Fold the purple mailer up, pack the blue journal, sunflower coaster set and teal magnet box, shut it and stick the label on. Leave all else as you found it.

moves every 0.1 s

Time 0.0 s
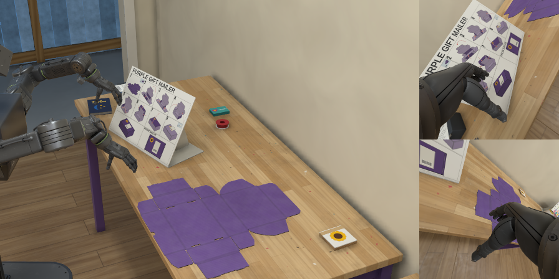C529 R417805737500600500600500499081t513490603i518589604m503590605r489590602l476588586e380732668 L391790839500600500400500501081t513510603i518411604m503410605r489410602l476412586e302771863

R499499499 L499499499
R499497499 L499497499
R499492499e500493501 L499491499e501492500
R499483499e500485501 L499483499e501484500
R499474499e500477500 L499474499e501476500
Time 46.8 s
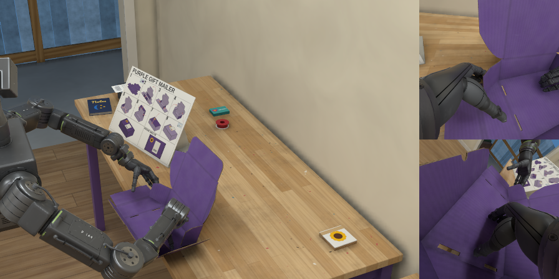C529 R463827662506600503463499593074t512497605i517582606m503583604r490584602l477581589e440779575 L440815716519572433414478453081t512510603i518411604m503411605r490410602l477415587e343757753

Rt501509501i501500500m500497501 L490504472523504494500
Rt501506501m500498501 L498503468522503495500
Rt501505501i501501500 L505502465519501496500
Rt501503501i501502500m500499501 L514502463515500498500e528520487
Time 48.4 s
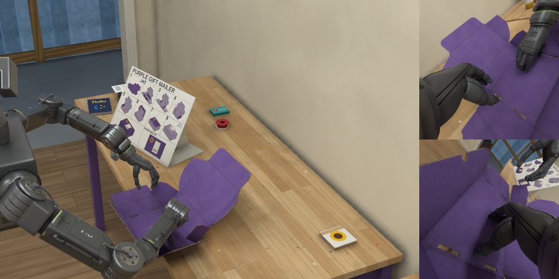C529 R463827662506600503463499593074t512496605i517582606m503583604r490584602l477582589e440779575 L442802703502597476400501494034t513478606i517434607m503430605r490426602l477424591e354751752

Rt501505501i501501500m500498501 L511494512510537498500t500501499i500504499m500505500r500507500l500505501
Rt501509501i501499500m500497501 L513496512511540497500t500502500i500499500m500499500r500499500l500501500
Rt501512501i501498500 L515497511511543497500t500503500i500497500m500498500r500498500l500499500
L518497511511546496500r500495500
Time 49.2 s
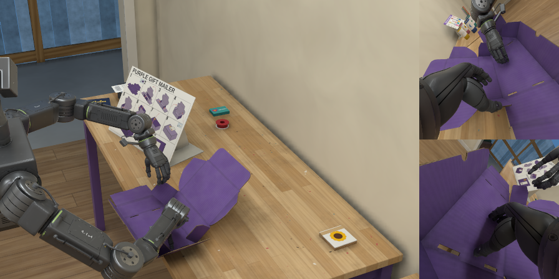C529 R463827662506600503463499593074t512496605i517583606m503583604r490584602l477582589e440779575 L451800711497600503439496579049t513492605i518430606m503430605r490430602l477428592e369749748

Rt501503501 L513500504504523497500
Rt501502501 L506500502
Ri501502500
hold
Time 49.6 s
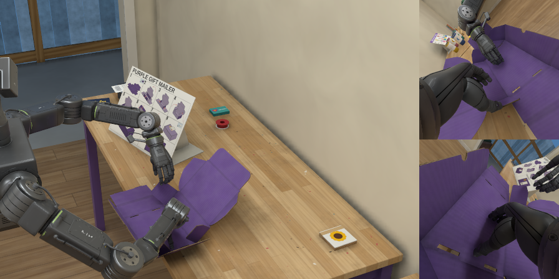C529 R463827662506600503463499593074t512497605i517583606m503583604r490584602l477582589e440779575 L454800712501600506455495589048t513491605i518431606m503430605r490430602l477428592e374749745

Rt501505501i501500500m500499501
Rt501510501i500498500m500497501 L501503501i500499500
Rt501514501i500496501m500496501 L502516501501502500500t500495500i500502500m500502500
L502529502502503501500t500499500i500501500r500502500l500502500
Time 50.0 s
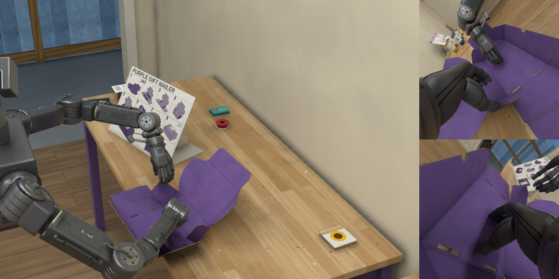C529 R463827662506600503463499593074t512497605i517583606m503583604r490584602l477582589e440779575 L454800712501600506455495589049t513491605i518430606m503430605r490430602l477428592e374749745

Rt501511501i501497501m500497501 L503537502502504501500t500496500i500502500
Rt501510501 L503537502502504501500t500487498i500507499m500505499r500505500l500505500
Ri501498500 L502529501t500497500i500504500m500504500
Rt501509501i501499500 L501521500t500488498i500507499m500505499
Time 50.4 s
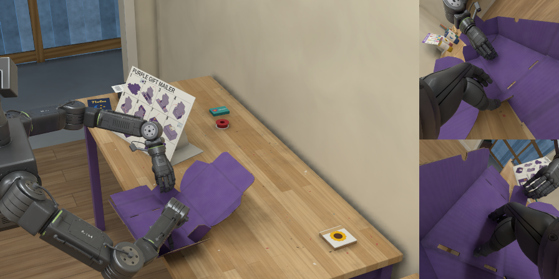C529 R463827662506600503463500593073t512496605i517582606m503583604r490584602l477582589e440779575 L455810713500600509459492591039t512488605i518436605m503435605r490434602l477433592e376754742

Rt501508501m500498501 L501514500501501501500t500498500i500499500m500501500
Rt501507501i501501499 Lt501499500i500505500m500504500r500505500l500504500
Rt501505501i501502499m500500501 Lt502499500i500504500m500504500
Rt501504501i501503499 Lt501498500m500504500r500505500l500504500
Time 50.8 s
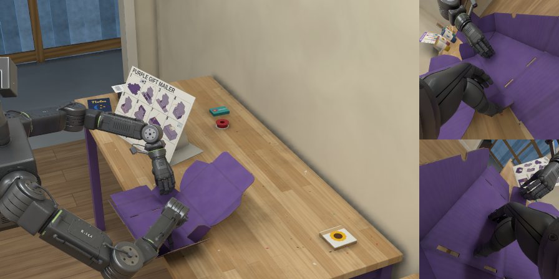C529 R463827663506600503463500593073t511496604i517581607m503582604r490584602l477582589e440779575 L454813713500599510460490591046t511497604i518439605m503438605r490437602l477436592e377755741

Rt501503501i501504499 Lt501497500i500505500m500505500r500505500l500505500
Rt501502500 L501503499t501497500i500505500m500504500r500505500l500505500
Lm500504500r500505500l500505500
Rt501503500i501503499 Li500505500m500504500r500505500l500505500
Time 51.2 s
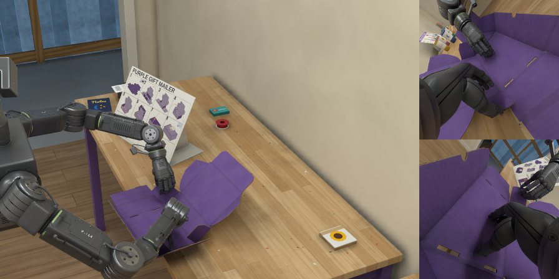C529 R463827662506600503463500593073t512496604i517581606m503582604r490584602l477582589e440779575 L455813713500599510460490591042t512499604i518446605m503444605r490444602l476442592e377755741

Rt501503501 Li500505500m500504500r500505500l500506500
Rt501502501 Li500505500m500504500r500505500l501506500
Rm500500501 Li500505500m500505500r500505500l501506500
Rt501501500i501504499 Li500505500m500504500r500505500l500506500
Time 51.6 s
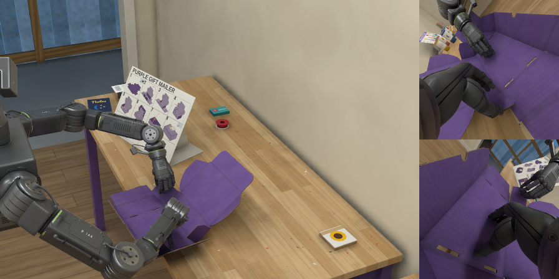C529 R463827663506600503463500593073t512496605i517581607m503582604r490584602l477582589e440779575 L455813713500599510460490591037t512499604i518451605m503449605r490450602l477449592e377755741

Li500505500m500505500r500505500l500506500
Rt501502500i501503499 Lt500497500i500506500m500505500r500505500l500505500
Lm500505500r500505500
Rt501501501i501503499 Lm500505500
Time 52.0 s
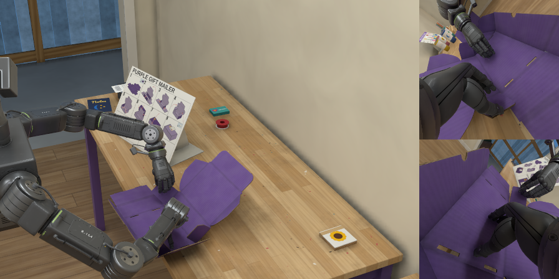C529 R463827662506600503463500593073t512496604i517581606m503582604r490584602l477582589e440779575 L455813713499599510460490591031t513499604i518457606m503455605r490456602l477455592e377755741

Lt500489500i500504498m500501499r500505500l500504500
Ri501504499 Lm500499499
Rt501502500i501503499
Rt501506501i501501500m500499502 Lt500491500
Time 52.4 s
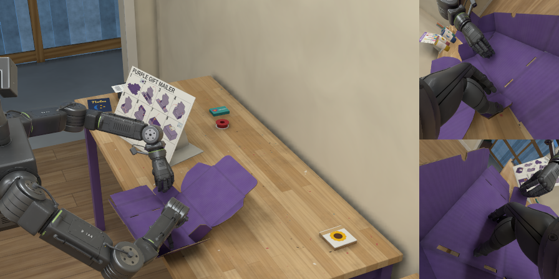C529 R463827663506600503463500593073t512497605i517581607m503582604r490584602l477582589e440779575 L455813713500599510460491591025t513496604i518461604m503456604r490461603l477459592e377755741

Rt501508501i501500500
Rm500499501
Rt501507501i501500500
hold
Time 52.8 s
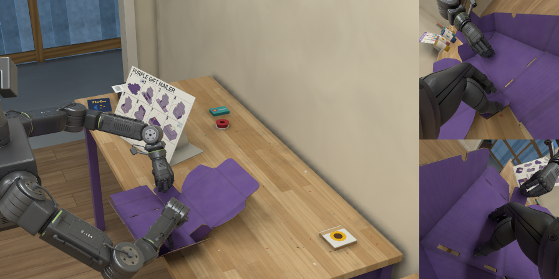C529 R463827662506600503463500593073t512497605i517582606m503583604r490584602l477582589e440779575 L455813713500599510460491591024t513495604i518461604m503455604r490461602l477459592e377755741

Rt501505501i501500500
hold
Rt501504501
hold
hold
Rt501505501
hold
Rt501506501
Ri501499500
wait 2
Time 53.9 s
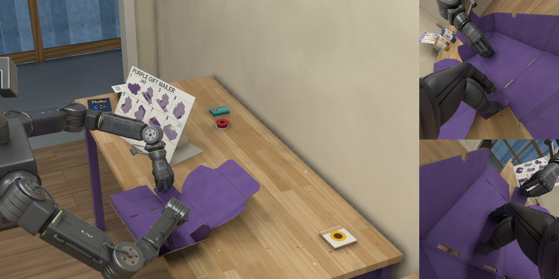C529 R463827662506600503463500593073t512497605i517583606m503583604r490584602l477582589e440779575 L455813713500600510460491591023t513494604i518461604m503455604r490461602l477459592e377755741

hold
Rt501505500i501500500
Rt501504500
hold
Rt501503501i501501500m500499501
Rt501502501
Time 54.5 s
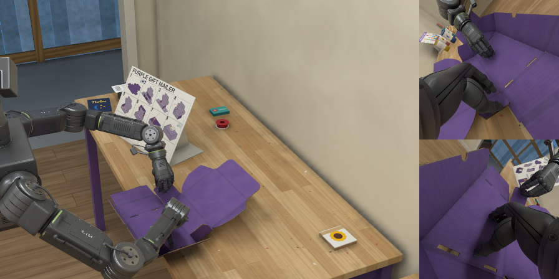C529 R463827662506600503463500593073t512497605i517583606m503583604r490584602l477582589e440779575 L455813713500600510460491591023t513494604i518461604m503455604r490461602l477459592e377755741

Rt501501501m500500501
Ri501502500
hold
Rt501504500i501500500m500499501
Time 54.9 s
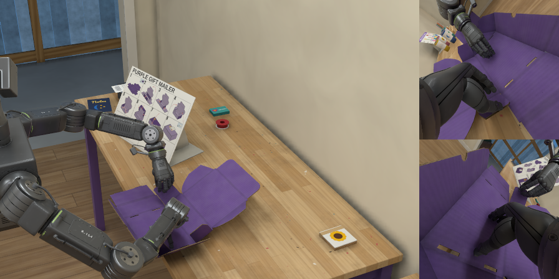C529 R463827662506600503463500593073t512497605i517582606m503583604r490584602l477582589e440779575 L455813713500600510460491591023t513493604i518461604m503455604r490461602l477459592e377755741

Rt501508501i501498500m500498501
Rt501512501i501496501m500497501
Rt501511501i501497501
Rt501508501i501498501m500498501
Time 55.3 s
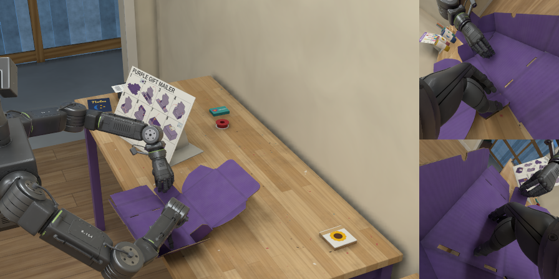C529 R463827662506600503463500593073t512497605i517583606m503583604r490584602l477582589e440779575 L455813713500600510460491591022t513493604i518461604m503455604r490461602l477459592e377755741

Rt501507501i501499500
Rt501506501
Lt500489499i499501500m500504500r500497500l500498500
Rt501506501i501501500 Lt500490499i499502500m500505500l500497500
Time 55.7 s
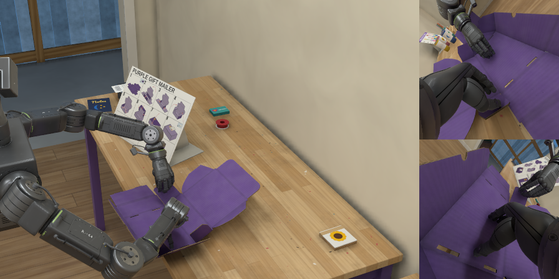C529 R463827663506600502463500593073t512496605i517581606m503582604r490584602l477582589e440779575 L455814713500600510460491591014t513485604i517461604m503457604r490460602l477458592e377755741

Rt501505501m500499502 Lt500491500i500497502m500500501
Lt499492501m500500501
Rt501504501m500499501 Lt499492501
Rt501505501 Lt500493500
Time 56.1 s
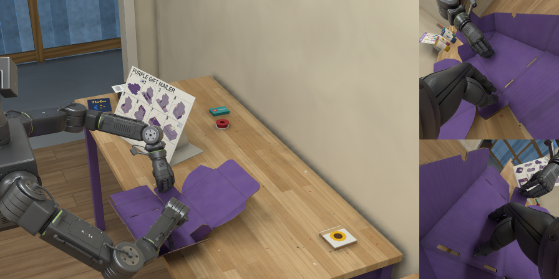C529 R463827662506600503463500593073t512497605i517582606m503583604r490584602l477582589e440779575 L455814713500600510460491591006t512477605i517459605m503458605r490458602l477456592e377755741

Rt501506501 Lt500492500
Rt501507501i501499500m500498501 Lt500493500
Rt501508501 Lt500494500
L502502501t500494500
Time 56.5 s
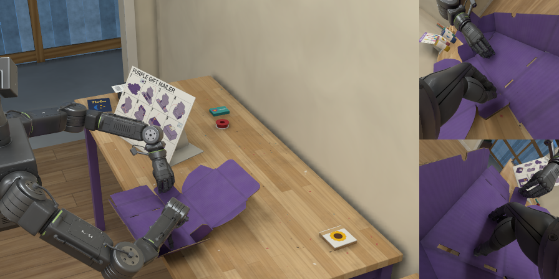C529 R463827662506600502463500593073t512497605i517583606m503583604r490584602l477582589e440779575 L455814713500600510460491591000t512469605i517459605m503458605r490458602l477456592e377755741

Rt501507501 L502503502t501493498i500502499m500501499
Rt501505501i501499500m500498501 Lt502480491i499510495m500505497
Rt501504501i501500500m500499501 Lt503479490i499511495m501506497
Rt501502500 L501501501t502486494i499507497m501503498
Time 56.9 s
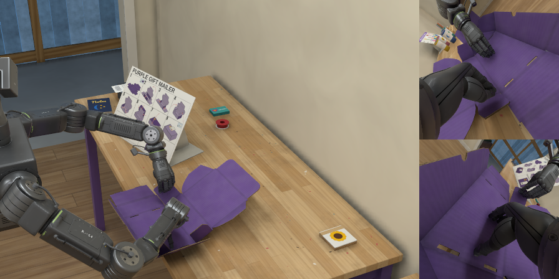C529 R463827662506600502463500593073t512497605i517583606m503583604r490584602l477582589e440779575 L455814713500600510460491591000t511464603i517461604m503460604r490458602l477456592e377755741

Ri501501500 Lt502497499i501500500m501500500
Rt501501500 Lt502498499i502499500m499500500
Rm500500501
Rt501500501 L499502497501498497500t501497499
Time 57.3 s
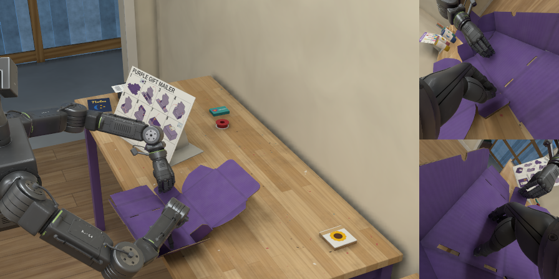C529 R463827662506600503463500593073t512497605i517583606m503583604r490584602l477582589e440779575 L455814713500600510460491591000t511466604i518460605m503459605r490458602l477456592e377755741

Rt501500500i501502500 L494503491502494492500t501497499
L490504484504489488500e475496517
Rt501503500i501500500m500499501 L487505481504486485500m501501500
Rt501508501i500498500m500498501 L488506479504484485500
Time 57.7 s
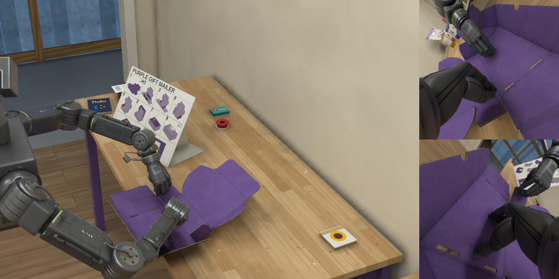C529 R463827663506600502463500593073t512496604i517582606m503582604r490584602l477582589e440779575 L453815709510598515449492586000t511467604i518460605m503459605r490458602l477456592e371755745

Rt501507501i501499500 L489508479503482486500
Rt501505501i501501500m500499502 L490509480503480487500
Rt501504501m500500502 L492511480503478488500i500499500
Rt501503501i501502500 L494511483502479489500
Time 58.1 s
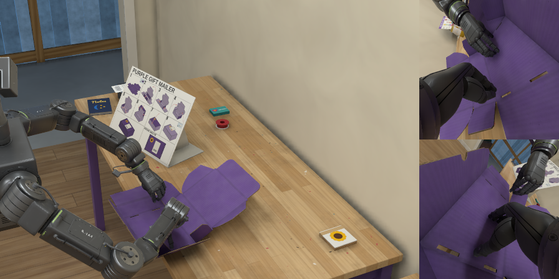C529 R463827663506600503463500593073t512496605i517583606m503582604r490584602l477582589e440779575 L450818704518596522434495575000t511467604i518460605m504459605r490458603l477456592e366756747

Rm500500501 L497512487501484492500
L499512493500489494500
Rt501505501i501500500m500499501 L500513496500494497500
Rt501507501i501499500 L500513498
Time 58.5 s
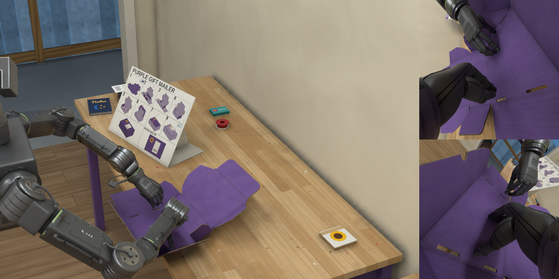C529 R463827663506600502463500593073t512497605i517582606m503582604r490584602l477582589e440779575 L449821701522594526423500564000t511467604i518460605m504459605r490458602l477456592e364761746

L501513500
L501511500
L501508501
Rt501507501
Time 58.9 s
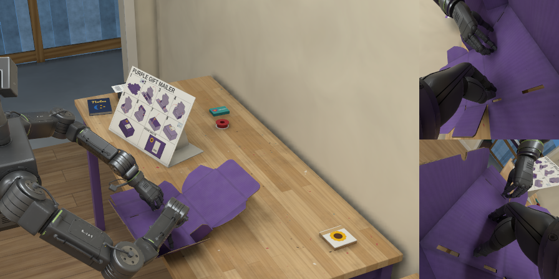C529 R463827663506600502463500593073t512496605i517582606m503582604r490584602l477582589e440779575 L449824701522594526423500564000t511467604i518460605m504459605r490458602l477456592e364763745

Rt501506501i501500500 Lt501497498
hold
Rt501505501i501501500 L501501500t500497499
Li501498500
Rt501504501 L501497500500501500500t500498500i501497501m500499500r500499500l500499500
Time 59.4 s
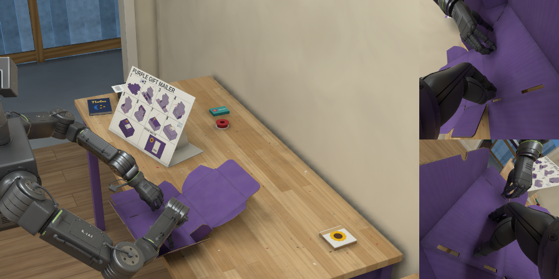C529 R463827663506600502463500593073t512497605i517583606m503583604r490584602l477582589e440779575 L449825701522594526423500564000t511467604i518460605m504459605r490458602l477456592e364763745

Rt501504501 L501491501499503501500t501501500i502491502m500496500r500496500l500496500
Rt501505501 L502484502499504502500t500504500i501490501m500493500r500493500l499493500
Rt501507501i501499500 L502481503498506503500t500510501i500486501m500491501r500488500l500492500
Rt501508501i501498500 L503480504497506504500t500505500i499494499m500495500r500495500l500495500
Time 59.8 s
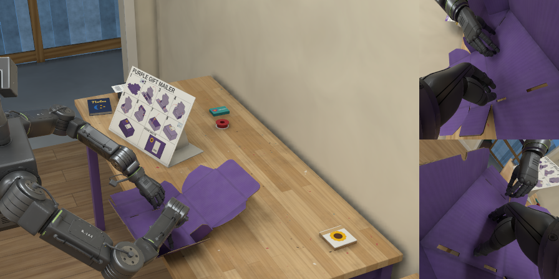C529 R463827662506600502463500593073t512497605i517583606m503583604r490584602l477582589e440778575 L449820701521595524426500567009t511473604i519450606m504452605r490449602l476449592e364760746

Rm500498501 L503480505496507504500t501507500i499492499m500492500r500493500l501494500
Rt501507501 L504480506495507504500t501503500i499497500m500495500r500497500
Rt501505501i501498501m500498501 L504481507495508505500t501508500i500492500m500490500r500492500l500492500e504479505
Rt501504500i501499500m500499501 L505481509494509505500t500504500i500496500m500495500r500496500l500495500
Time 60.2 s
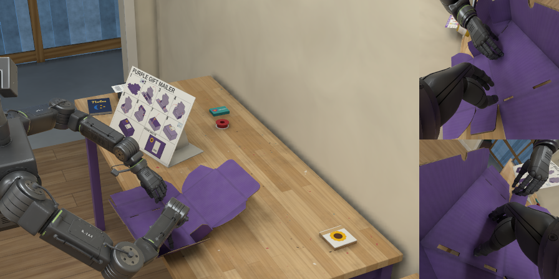C529 R463827662506600502463500593074t512497605i517584606m503583604r490584602l477582589e440778575 L450815702519596519430500572020t512477604i518444606m504445605r490444602l477444592e365755748

Rt501502500i501500500 L506480513493509506500t500508501i500492500m500491500r500492500l500491500
L507480519492510506500t500503501i499497500m500497500r500497500l500496500
L508480524491510507500t501507500i499493500m500493500r500492500l500492500
Rt501501500m500500501 L509482528489511507500t501503500i500497500m500497500r500497500l500497500
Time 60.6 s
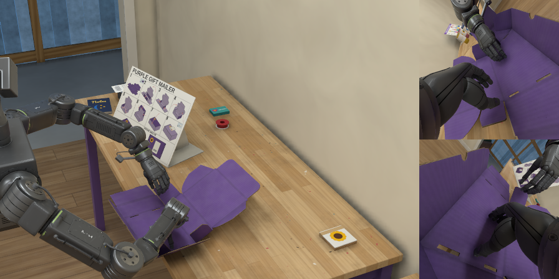C529 R463827662506600503463500593074t512497604i517584606m503583604r490584602l477582589e440779575 L451808708514599509439501579036t513485605i517436606m504437605r490436603l477434592e365751749

Ri501501500 L510484530488512508500t500508500i500492500m500492500r500492500l501494500
L510489531487512509500t500502500i500498500m500498500r500498500l500498499
Rt501500501 L511497531486513511500t500507500i500493500m500493500r500493500l500493499
L511509528485512511500l500496500
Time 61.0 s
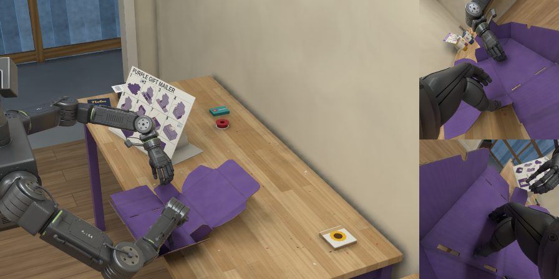C529 R463827662506600503463500593074t512497605i517583606m503583604r490584602l477582589e440779575 L454805717504600494449507586047t513490605i518430606m504431605r490430603l477429592e369752747

L511524524486511511500
Rt501500500 L509534515489508509500
Rt501503500i501499500m500499501 L507538505493505506500l500499500
Rt501506500i501498500 L508532493t500498500i500499500r500502500l500501500
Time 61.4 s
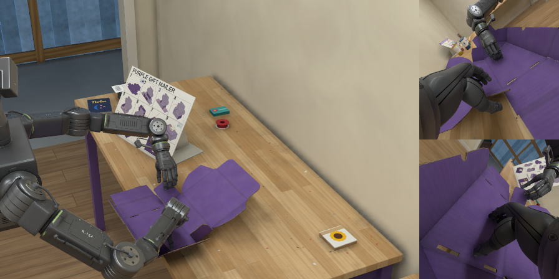C529 R463827663506600503463500593074t512497605i517584606m503582604r490584602l477582589e440779575 L456814721494598481456514589053t513493605i518428606m504428605r490428603l477426592e380757738

L510519484t500492500i500502500m500502500
Rt501504501i501499501 L511505479503501502500t500498500i500501500l500501500
Rt501503501 L508493478509501504500t500496500i500503500m500505500r500505500l500503500e507489498
Rt501502501i501500500m500500501 L504490482511502504500t500497500i500504500m500505500l500504500e505484503
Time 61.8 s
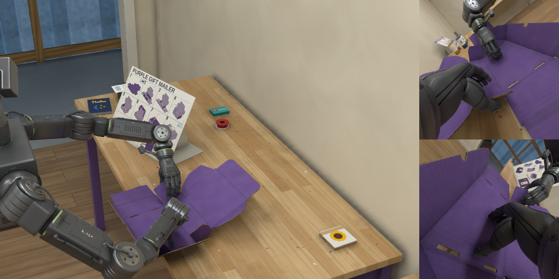C529 R463827663506600502463500593074t512497605i517583606m503583604r490584602l477582589e440779575 L459816716492598484456511589047t513489605i518429606m504430605r490430603l477428592e385759734

L502491489m500505500r500505500
Rt501503501i501500500 Li500504500l500503500
Rt501505501i501500500m500499502 L500499498t500495499
Rt501506501 Lt501483497i500509499m500505499
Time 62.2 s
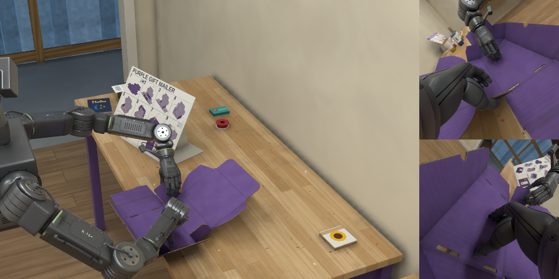C529 R463827663506600502463500593073t512496605i517582606m503582604r490584602l477582589e440779575 L459814714490599491457504590039t513486605i518434606m504435605r490435603l477433592e385756735

Rt501507501i501499500 Lt500497500i500502500m500502500
Rt501508501 Lt500504501m499500500
Lt499510501i500497500m500498500
hold
